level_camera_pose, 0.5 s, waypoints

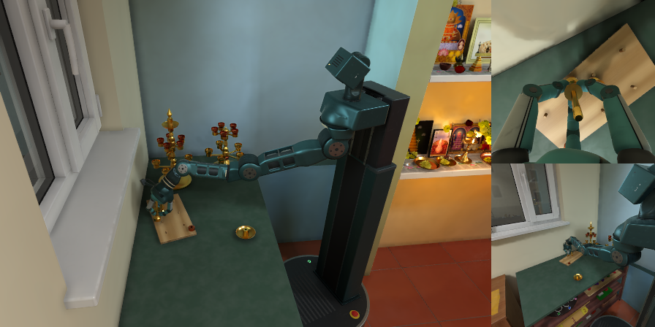R -345 958 1180, -30 95 12, 71 14 69, 14, tips 0 -16 152, 12 7 153, -14 8 152. Base. Camera 1019, 2 51 86, 100 -3 0
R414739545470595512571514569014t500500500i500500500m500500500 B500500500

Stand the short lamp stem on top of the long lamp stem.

R422721551473596511569511571000t500512494i483490489m516491491
